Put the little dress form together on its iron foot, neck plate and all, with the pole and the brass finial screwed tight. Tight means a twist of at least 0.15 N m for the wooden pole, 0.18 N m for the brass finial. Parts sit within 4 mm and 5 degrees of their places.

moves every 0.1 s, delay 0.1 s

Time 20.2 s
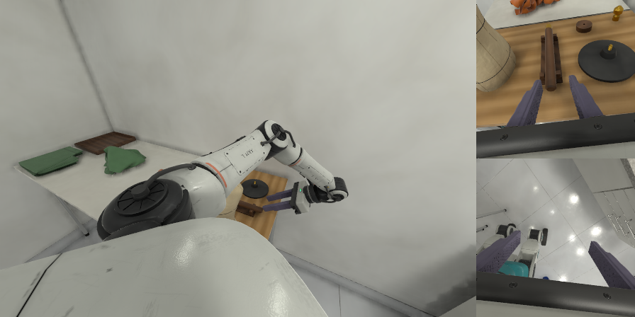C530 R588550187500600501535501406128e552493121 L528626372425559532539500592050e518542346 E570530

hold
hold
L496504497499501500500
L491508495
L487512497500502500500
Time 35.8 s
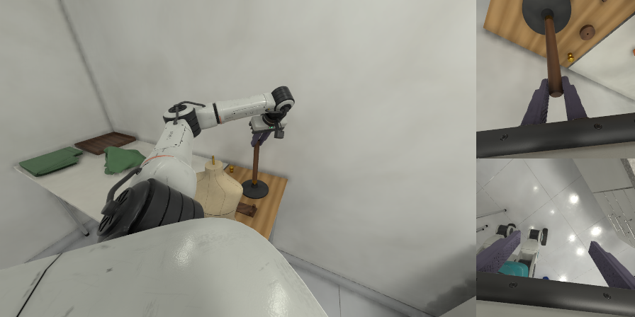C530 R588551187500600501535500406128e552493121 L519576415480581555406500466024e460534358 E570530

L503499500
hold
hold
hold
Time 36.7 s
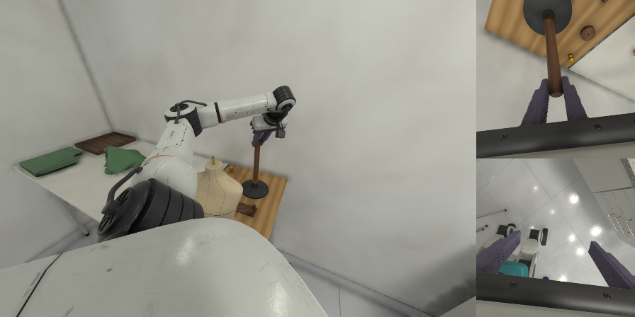C530 R588551187500600501535501406128e553493121 L520577415480581555406500466024e461534358 E570530

L500500501
hold
hold
hold
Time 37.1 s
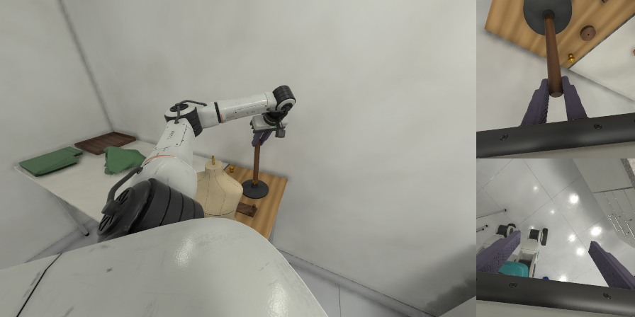C530 R588551187500600501535501406128e553493121 L520576415480581555406500466024e461534358 E570530

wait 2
L500499500
L500497500
L499497502
L499499504
L499500503
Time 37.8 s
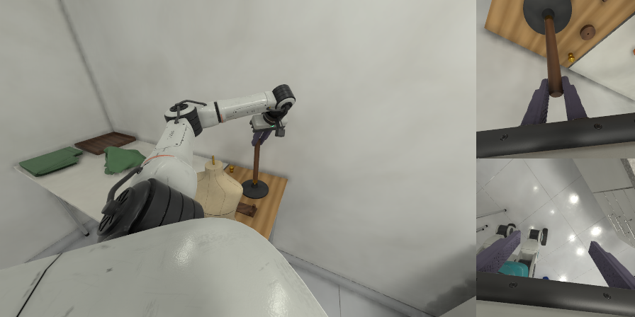C530 R588551187500600501535501406128e552493121 L519576415480582554406500466024e461534358 E570530

hold
hold
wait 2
L501501500
L501503500
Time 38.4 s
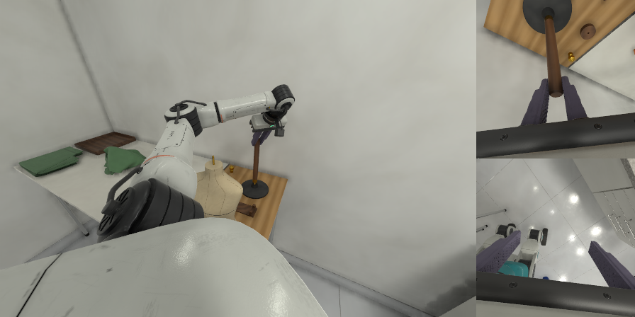C530 R588551187500600500535500406128e552493121 L519576416480581555406500466024e461534358 E570530

L500504500
L499504500
L500505500
L500505500
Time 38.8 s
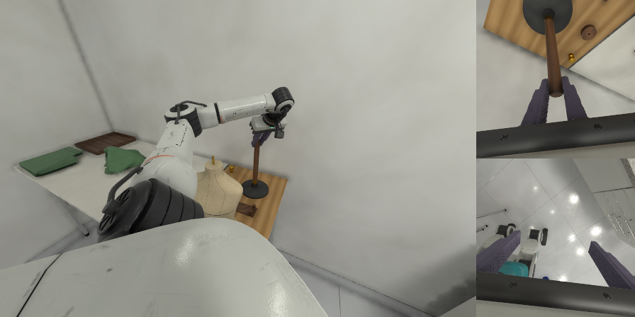C530 R588551187500600501535500406128e553493121 L519578416480581555406500466024e461534358 E570530

L500504500
L500504500
hold
L500501502500500500500
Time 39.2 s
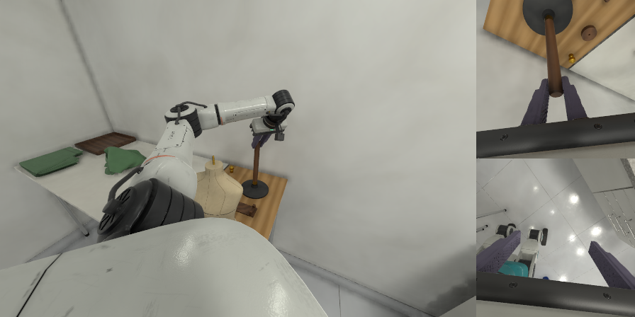C530 R588551187500600501535501406128e553493122 L519579416480581555406500466024e461534359 E570530

L500501502499500500500
hold
hold
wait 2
L500500501500500500500
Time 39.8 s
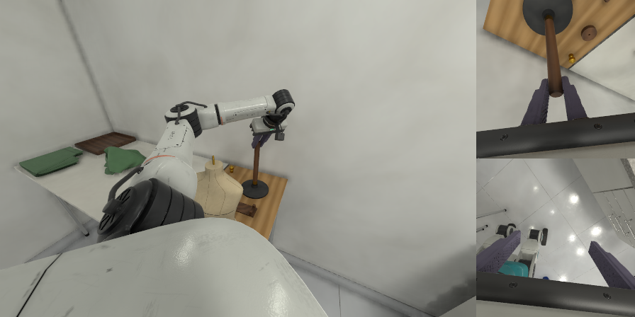C530 R588551187500600501535501406128e553493122 L519579416480581555406500466024e461534359 E570530

hold
L500500501
hold
L500500501500500500512
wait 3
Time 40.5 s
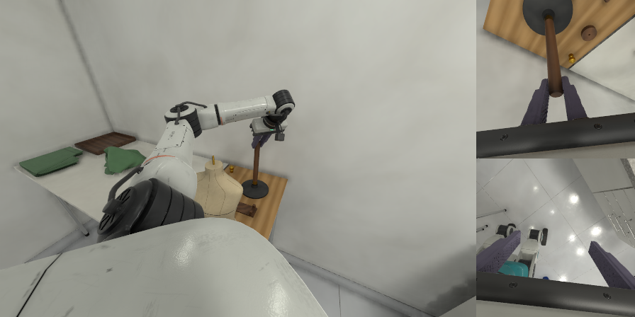C530 R588551187500600501535501406128e553493121 L519579415480581556406500466024e461534358 E570530

hold
hold
L500500500499500500500
L500501501497500499500
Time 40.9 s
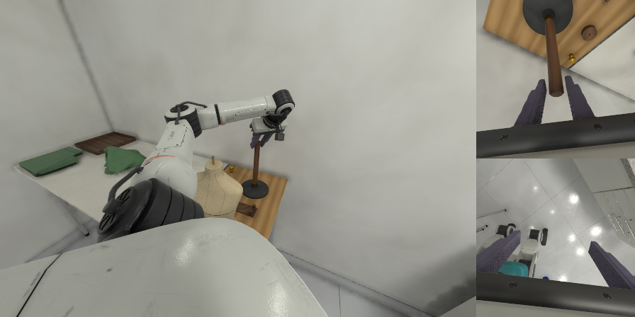C530 R588551187500600501535500406128e552493121 L519579416480581555406500466036e461534358 E570530

L500502501495501498500
L500503500491501497500
L500504498487500496500
L500504497484500495500
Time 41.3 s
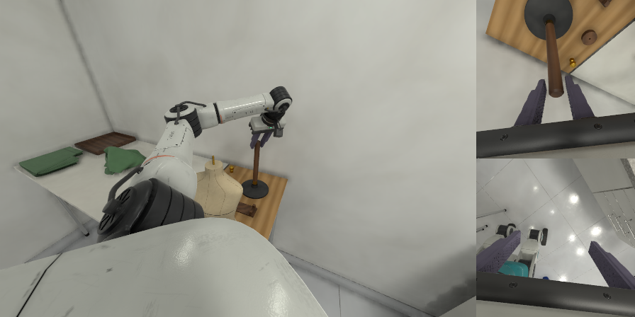C530 R588551187500600501535500406128e553493121 L519580416483586548406500467036e461534358 E570530

L500504498483498493500
L500505498484481488500
L501504497486461485500
L501503497487452486500
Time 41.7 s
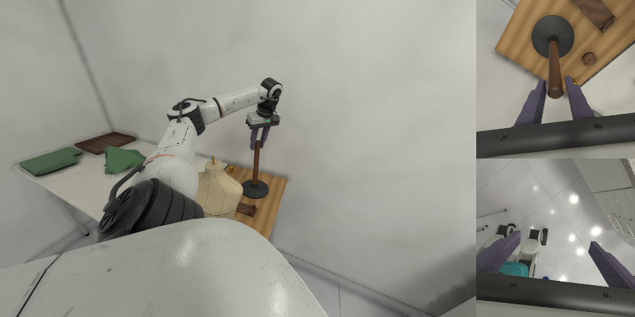C530 R588551187500600501535501406128e553493121 L519582415491597524411502455036e464532359 E570530

L500503497488450489500
L500502498491449493500e510494499
L501501499494450496500
L501499500497450498500
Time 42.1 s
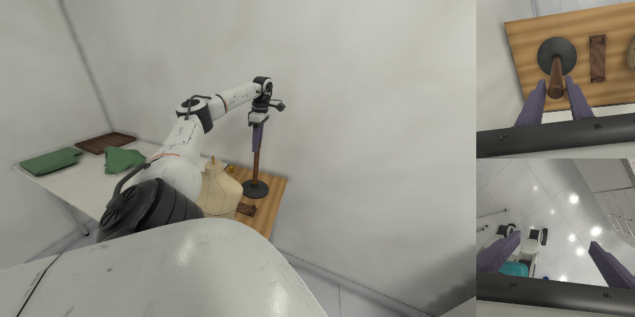C530 R588551187500600501535500406128e553493121 L520583414499600502468501405036e470530359 E570530

L500500500499451500464
L499500500500466501500
L499500500501484501500
hold
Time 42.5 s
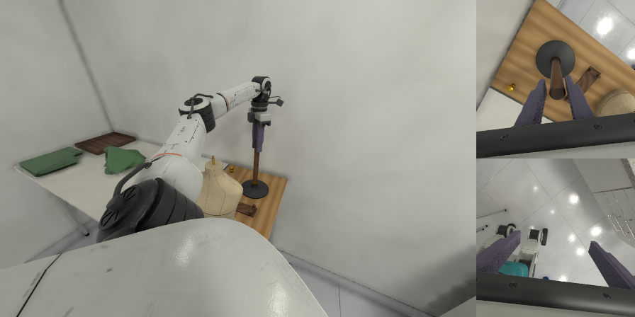C530 R588551187500600501535500406128e553493121 L520583414500600499534499406036e471530359 E570530

L500500500500499500500
hold
hold
hold
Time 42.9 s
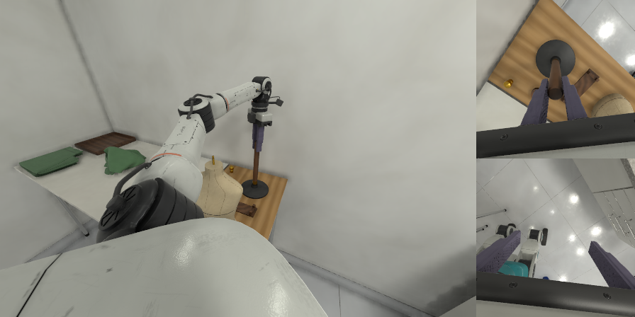C530 R588551187500600501535501406128e552493121 L520583413500600500539500408024e471530359 E570530

hold
L499501502500524499500
L499501502500548499500
L500501501500556499500
L500501501499554499500
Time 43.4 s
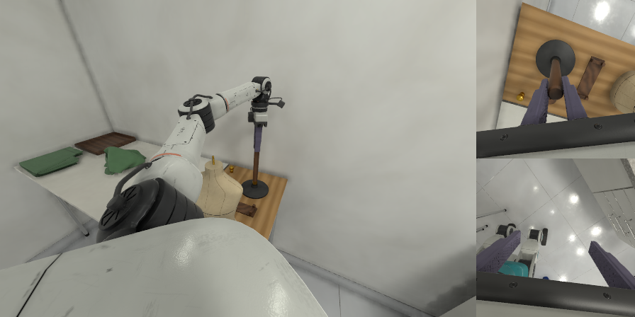C530 R588551187500600501535501406128e552493121 L520583413500600500493500400024e471530359 E570530

L499500501499540499500
L499500501499526500500e501497499
L499500501499521500500
L499500501499519500500
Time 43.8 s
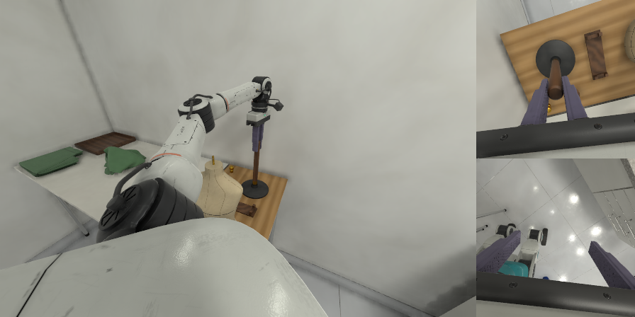C530 R588551187500600501535501406128e552493121 L520583413500600500442500418024e471530359 E570530

L499501500499519500500
L499501500499519500500
L499500501499519500500
L499500501499519500500
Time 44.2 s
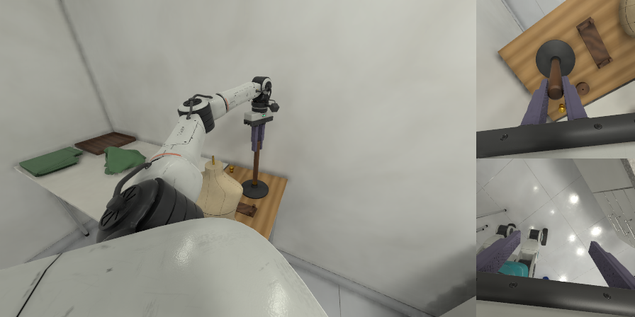C530 R588551187500600501535501406128e552493121 L520583414500600500422500438024e470530359 E570530

L499500500499519500500
L499501500499519500500
L499500500499519500500
L500500500500493500500
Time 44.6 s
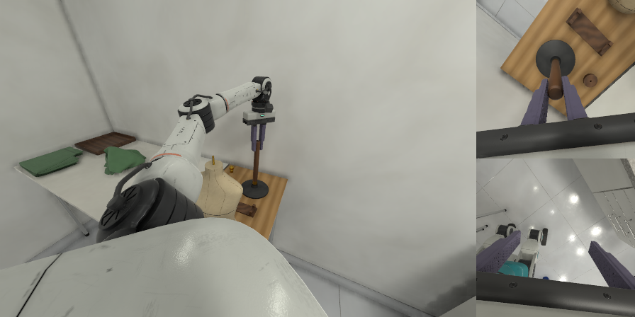C530 R588551187500600501535501406128e552493121 L520583413500600500407500462024e470531359 E570530

hold
hold
hold
hold
L500500501500503500500
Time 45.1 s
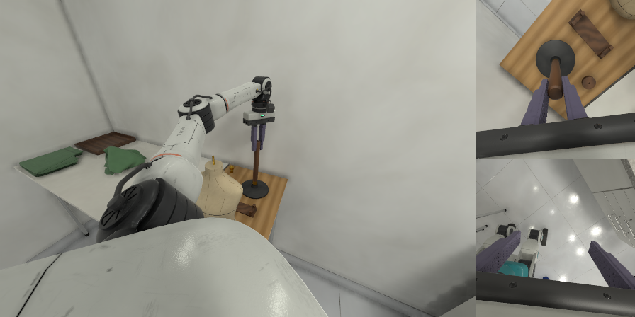C530 R588551187500600501535501406128e552493121 L520583413500600500412500453024e470531359 E570530

L500500500500507500500
L500500500500518500500
L500500501500530500500
L499500500500535500500
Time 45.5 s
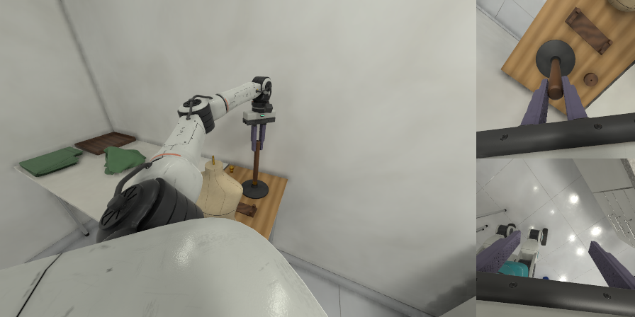C530 R588551187500600501535500406128e552493121 L520583413500600500406500467024e470531359 E570530

L499500500500536500500
L499500500500536500500
L499500500500533500500
L499500500500520500500
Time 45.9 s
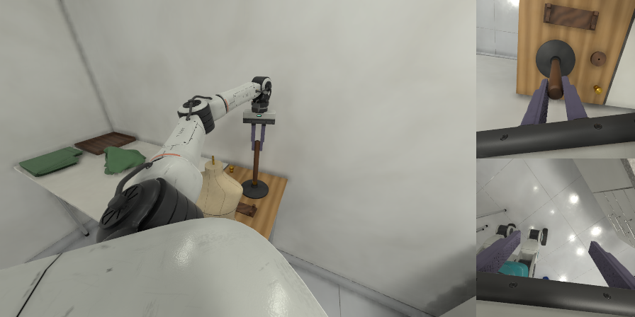C530 R588551187500600501535501406128e552493121 L520583413500600500402500521024e470531359 E570530

L499500501500507500500
hold
hold
L499500500500521500500
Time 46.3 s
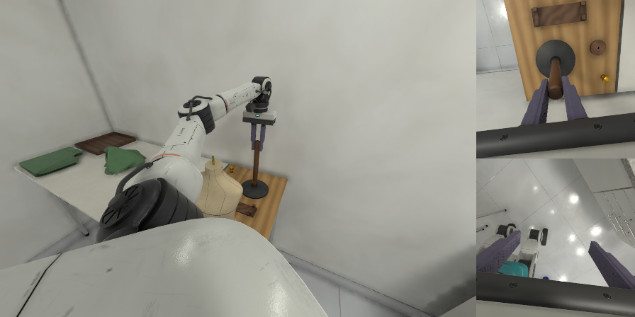C530 R588551187500600501535501406128e552493121 L520583413500600500408500539024e470531359 E570530

L499500500500544500500e500497500
L499500501500551500500
L499500501500551501500
L498500501500552501500
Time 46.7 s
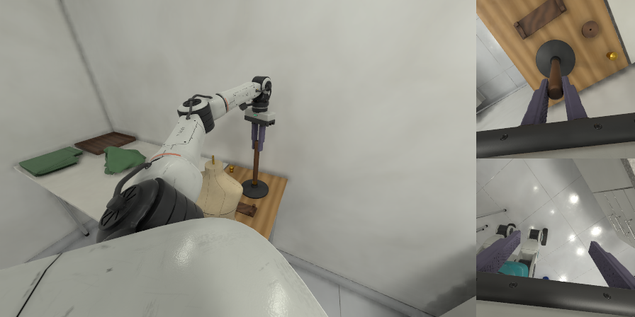C530 R588551187500600501535501406128e552493121 L520583413500600500440500580024e470530359 E570530

L498500501500552500500
L498500501500551501500
L498500501500551501500
L498500501500552500500
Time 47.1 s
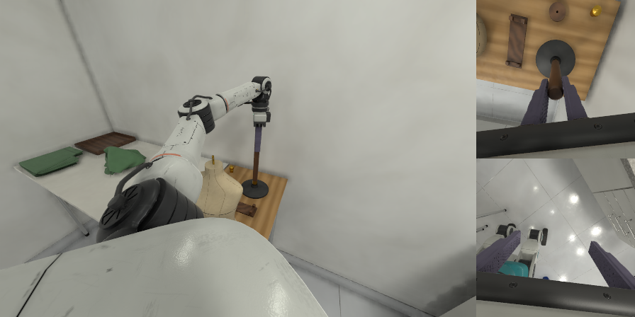C530 R588550187500600501535501406128e552493121 L520583413500600500516500599024e470531359 E570530

L498500502501552501500e500497500
L499500502501551501500
L499500502501551500500
L499500502501552500500
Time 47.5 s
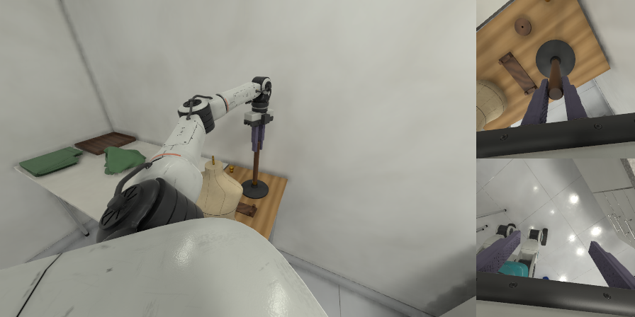C530 R588551187500600501535501406128e552493121 L520583413500600499582500557024e470531359 E570530

L499500502501552500500
L499500502501551500500
L499500502501548500512
L499500503501533500500
